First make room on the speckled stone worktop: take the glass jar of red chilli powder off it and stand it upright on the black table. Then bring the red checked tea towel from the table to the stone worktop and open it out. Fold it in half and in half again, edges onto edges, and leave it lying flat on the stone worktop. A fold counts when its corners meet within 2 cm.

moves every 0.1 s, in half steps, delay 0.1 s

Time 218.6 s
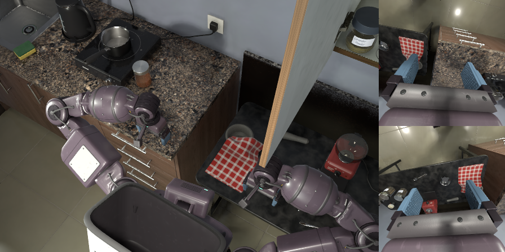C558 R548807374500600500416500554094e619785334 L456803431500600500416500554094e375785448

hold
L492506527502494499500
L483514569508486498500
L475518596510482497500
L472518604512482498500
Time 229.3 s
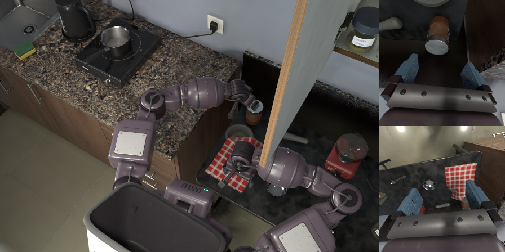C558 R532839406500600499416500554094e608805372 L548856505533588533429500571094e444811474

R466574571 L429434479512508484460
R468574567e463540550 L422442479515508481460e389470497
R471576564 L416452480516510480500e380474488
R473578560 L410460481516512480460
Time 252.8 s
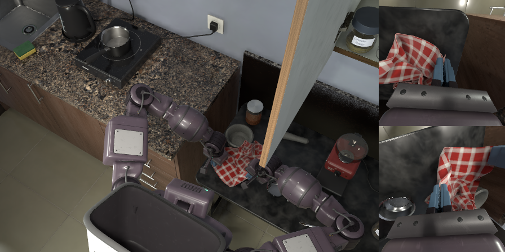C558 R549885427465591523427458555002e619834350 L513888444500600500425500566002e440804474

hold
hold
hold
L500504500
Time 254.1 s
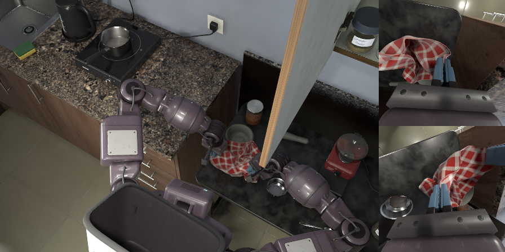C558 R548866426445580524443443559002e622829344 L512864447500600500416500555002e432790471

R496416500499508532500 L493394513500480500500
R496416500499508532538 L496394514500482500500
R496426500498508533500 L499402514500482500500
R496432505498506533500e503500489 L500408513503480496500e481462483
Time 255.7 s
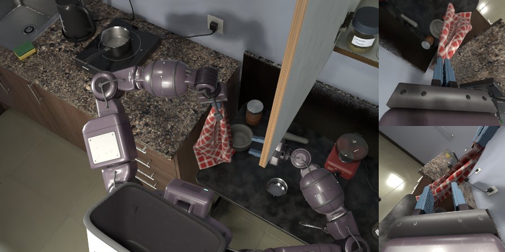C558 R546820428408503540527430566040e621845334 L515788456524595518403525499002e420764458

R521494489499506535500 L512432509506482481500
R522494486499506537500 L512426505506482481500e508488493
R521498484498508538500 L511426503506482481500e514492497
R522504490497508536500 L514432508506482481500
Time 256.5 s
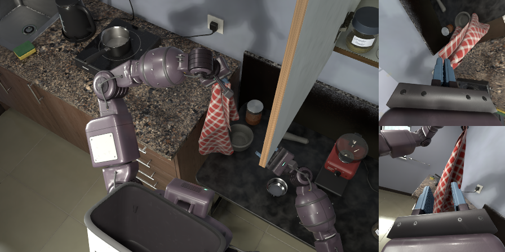C558 R554819424424458551565457563040e610873324 L520756459544584533418552477002e425759456

R506506506499508537500 L515410506500484475500
R502504508499508537500 L513404502502484474500e530482488
R500506509497508536500 L513404502503484476500
R501508511497508536500 L515410508501482477500
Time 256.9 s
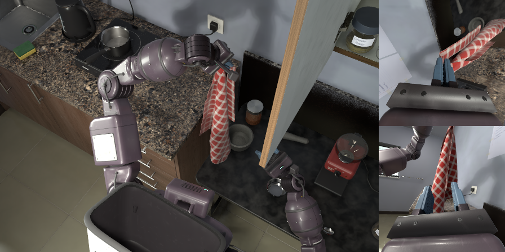C558 R555820425441441555578478559040e597888325 L523736460554575539432566468002e431754452

R500508512499508535500 L515406506502482474500
R499506510499508532500 L510410501503484476500e536476478
R499506507498504522500 L507444501501490486500e528490489
hold
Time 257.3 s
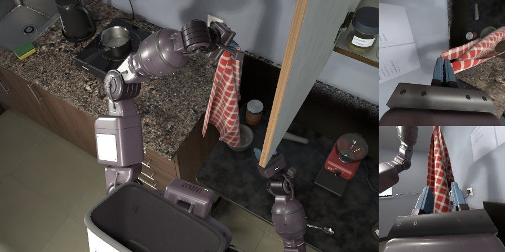C558 R555821427461429559584499554040e582900328 L526717460560565546448576461002e438749448

hold
L498502501
hold
hold
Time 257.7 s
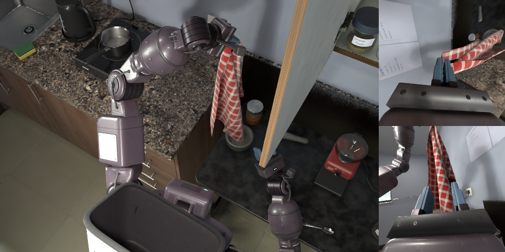C558 R555822428462429559584500554040e582899328 L526717461560565547449576461002e438750448

hold
L501500502
hold
hold
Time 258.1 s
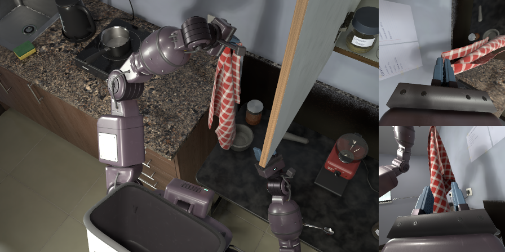C558 R555822428462429559584500554040e582899328 L526717461560565547449576461002e438750448

hold
hold
hold
hold
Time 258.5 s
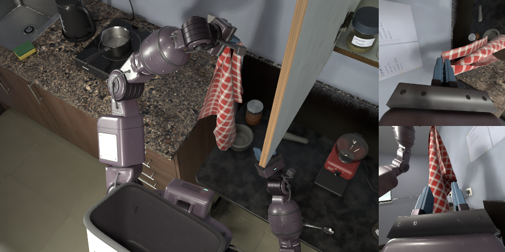C558 R555822428462429559584500554040e582899328 L526717461560565547449576461002e439750448

hold
hold
hold
hold
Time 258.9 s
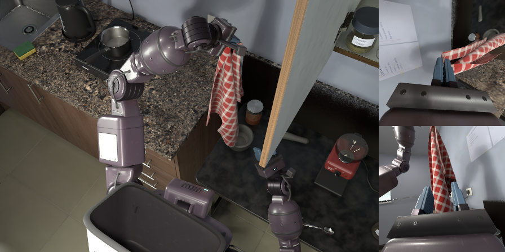C558 R555822428462429559584500554040e582899328 L527717461560565547449576461002e439750448

hold
hold
hold
hold
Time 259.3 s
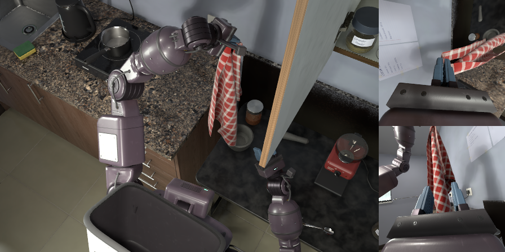C558 R555822428462429559584500554040e582899328 L526717461560565547449576461002e439750448

hold
hold
hold
hold
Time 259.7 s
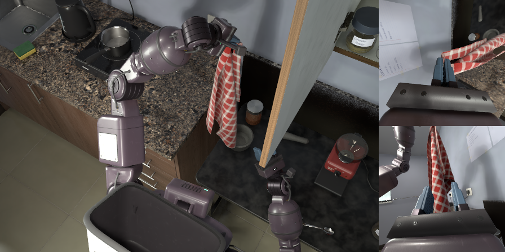C558 R555822428462429559584500554040e582899328 L526717461560565547449576461002e439750448

hold
hold
hold
hold
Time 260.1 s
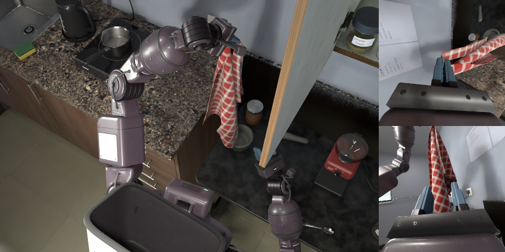C558 R555822428462429559584500554040e582899328 L526717461560565547449576461002e439750448

hold
hold
hold
hold
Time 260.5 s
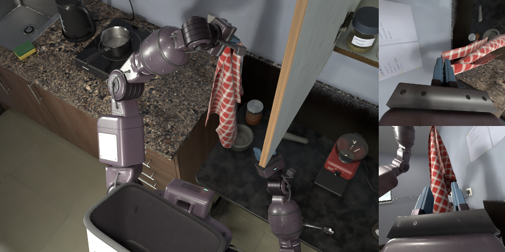C558 R555822428462429559584500554040e582899328 L526717461560565547449576461002e439750448

hold
hold
hold
hold
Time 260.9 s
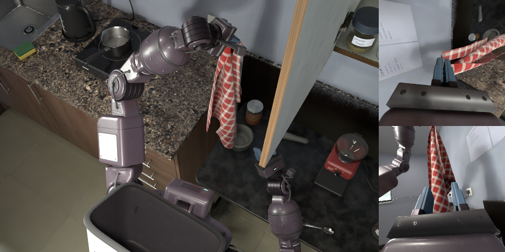C558 R555822428462429559584500554040e582899328 L526717461560565547449576461002e439750448

hold
hold
hold
hold
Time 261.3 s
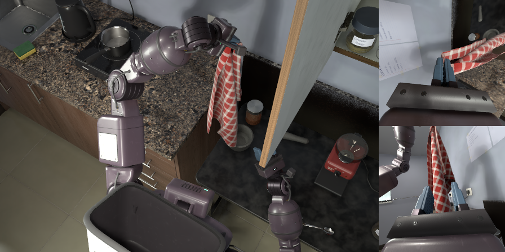C558 R555822428462429559584500554040e582899328 L526717461560565547449576461002e439750448

hold
hold
hold
hold
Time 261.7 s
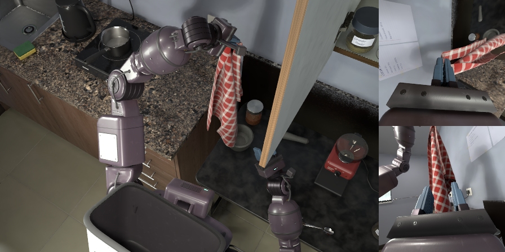C558 R555822428462429559584500554040e582899328 L526717461560565547449576461002e439750448

hold
hold
hold
hold
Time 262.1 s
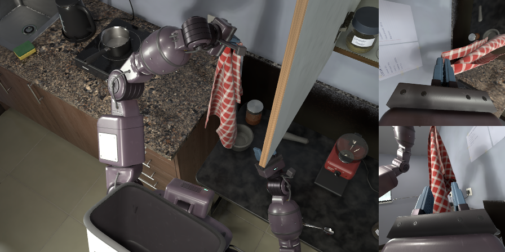C558 R555822428462429559584500554040e582899328 L526717461560565547449576461002e439750448

hold
hold
hold
hold
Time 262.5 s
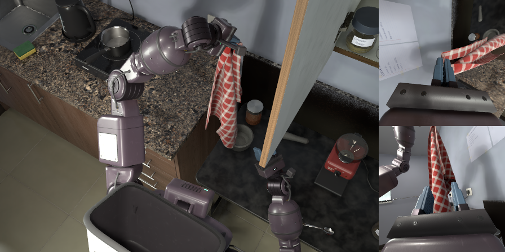C558 R555822428462429559584500554040e582899328 L526717461560565547449576461002e439750448

hold
hold
hold
hold
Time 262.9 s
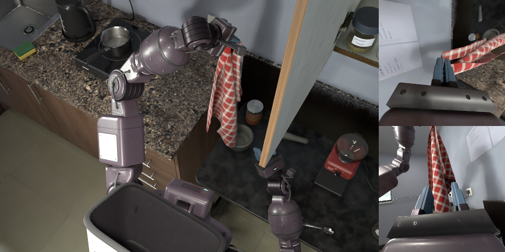C558 R555822428462429559584500554040e582899328 L526717461560565547449576461002e439750448

hold
hold
hold
hold
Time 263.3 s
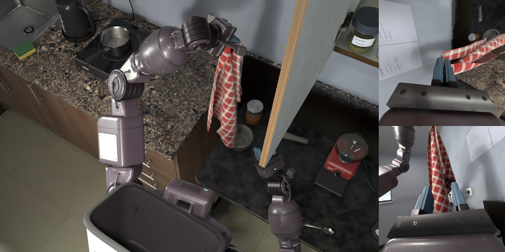C558 R555822428462429559584500554040e582899328 L526717461560565547449576461002e439750448

hold
hold
hold
hold
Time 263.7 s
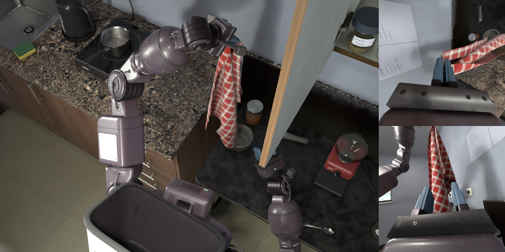C558 R555822428462429559584500554040e582899328 L526717461560565547449576461002e439750448

hold
R491492530505488504490
R482484560509474509500
R478480573510466510500e497476595
R479482571510466510500 L500502500
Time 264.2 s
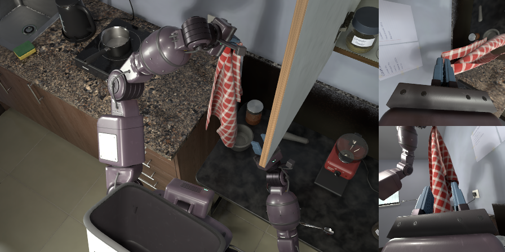C558 R552819438457424549574501567030e581897341 L526717462560565547449576461002e439750448

R481480570508468511500
R479480571507468510500
R481480570509466509500
R481482570510466510500
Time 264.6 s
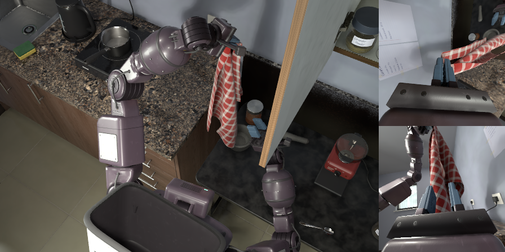C558 R548815453453418532555501584030e577889361 L526717461560565547449576461002e438750448

R482482562507470510500
R479480550507474508500
R478476526503484505500
R475476504
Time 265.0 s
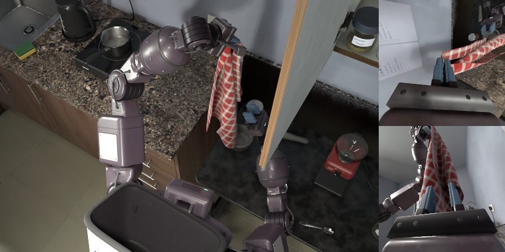C558 R544810464453414519538499592030e572882375 L526717461560565547449576461002e439750448

R475476491
R475474488
R474472487
R477474487
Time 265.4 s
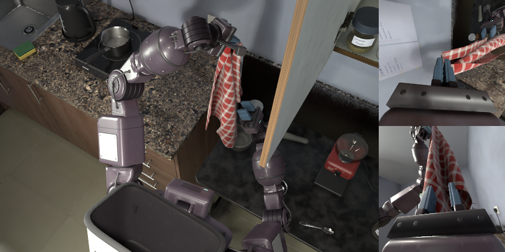C558 R538805462454414519538500592030e570882376 L526717461560565547449576461002e439750448

R486486492
hold
R500500500
hold
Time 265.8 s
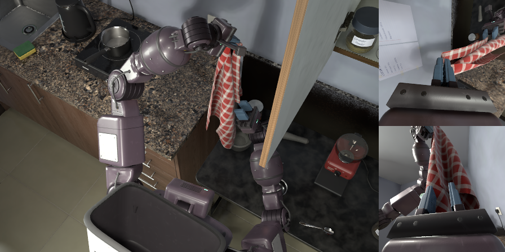C558 R537803461454414519538500592030e570882376 L527717461560565547449576461002e439750448

hold
hold
hold
hold
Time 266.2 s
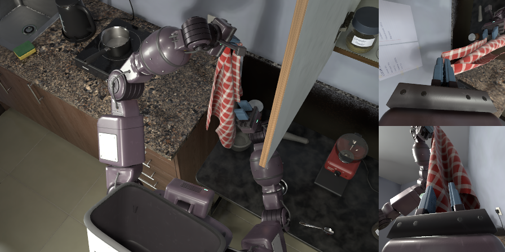C558 R537803461454414519538500592030e570882376 L526717461560565547449576461002e439750448

hold
hold
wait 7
R495490503
R487480505e500488513
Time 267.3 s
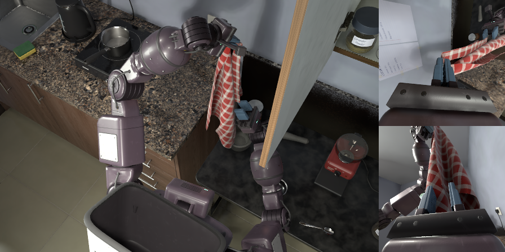C558 R536803461454414519539500592030e570882377 L526717461560565547449576461002e439750448

R483474507e498484517
R485474506e495486516
R485476506e492488515
R485476506e492488515
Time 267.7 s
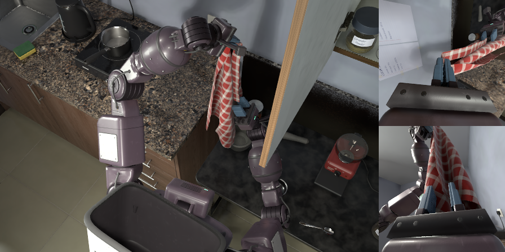C558 R533797462454414519538500592030e569879380 L526717461560565547449576461002e439750448

R486474508e492486515
R488476507501500502500e494486515
R490486503e496492509
Re499498503
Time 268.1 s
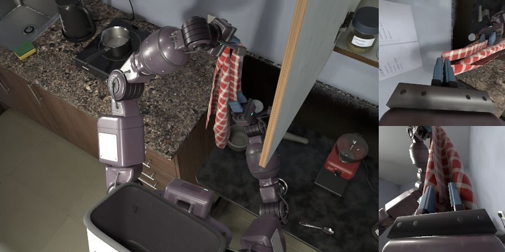C558 R530792463454413519538499592030e568876383 L526717461560565547449576461002e438750448

hold
hold
R500498500
hold
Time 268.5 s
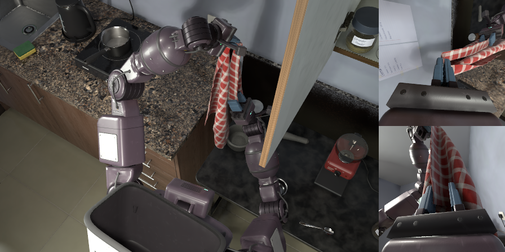C558 R530792464454413519539500592030e568876383 L526717461560565547449576461002e438750448

hold
R500502500500500500490
R500500500500500500490
R500500500500500500490
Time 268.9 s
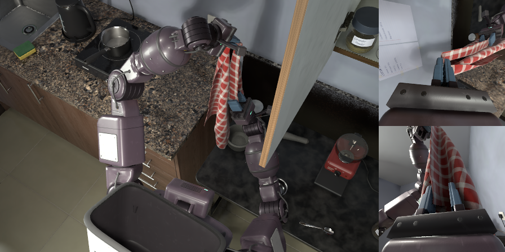C558 R530792464454413519539500592030e568876383 L526717461560565547449576461002e439750448

R500500500500500500475
hold
hold
hold
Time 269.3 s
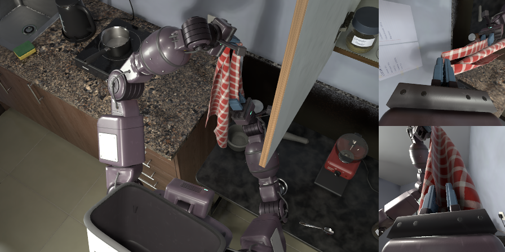C558 R530792464454413519539500592020e568876383 L526717461560565547449576461002e439750448

hold
hold
hold
hold
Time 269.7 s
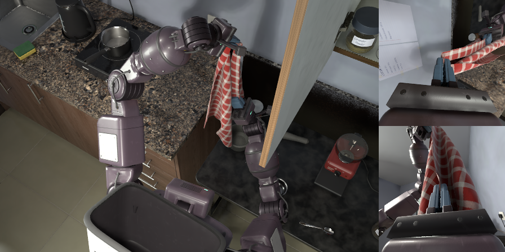C558 R530792464454413519539500592002e568876383 L526717461560565547449576461002e439750448

hold
hold
hold
hold
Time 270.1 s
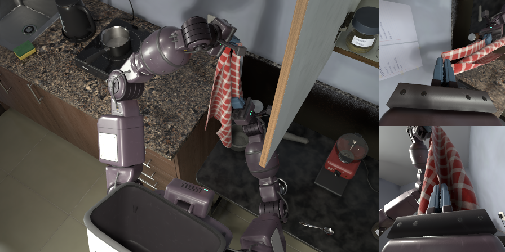C558 R530792464454413519539500592002e568876383 L526717461560565547449576461002e439750448

hold
hold
hold
hold
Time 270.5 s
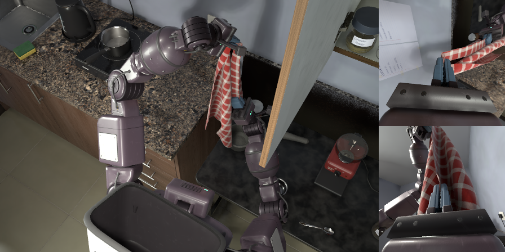C558 R530792464454413519539500592002e568876383 L526717461560565547449576461002e438750448

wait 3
R483494473493504490500 L458508493491500491500
R463490445485508481500 L417518486479500482500
R452488433483510477500 L391520484472498479500
R452488433484510479500 L395522482473498480500
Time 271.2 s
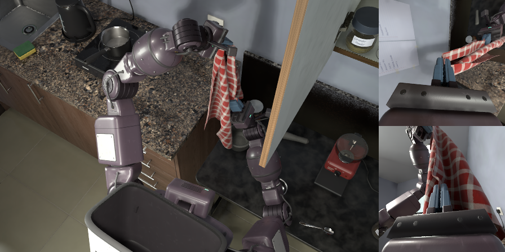C558 R525791456448419527542503591002e575877377 L515719459566563541455576453002e424755453

R457490434483510477500 L402524483474498482500
R457490437483510477500 L400524484474500482500
R453490443483510477500 L399524487473500480500e396548497
R453492451484508479500 L401526490473498480500e396548488
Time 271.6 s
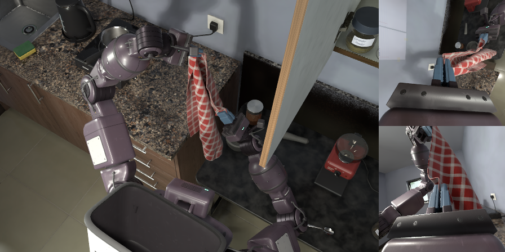C558 R515789442438433541550507586002e589871371 L494724456574560530466572439002e403766454

R454494461484508479500 L405532497474498482500e394554480
R453498469484508479500 L408538502475500484500
R452498478485508481500 L407544510476500486500
R451498486485508481500 L410546515478500485500
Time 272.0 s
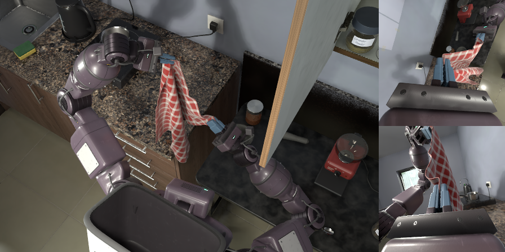C558 R505787434432448552556508582002e599855373 L473732455582554520476563426002e380778448

R450500491485510481500 L411548517478498485500
R451500493485510481500 L413548516478498485500
R451500495485508481500e498422533 L411548517478500485500
R452502496485508481500e491422534 L412548518478500485500e425544413
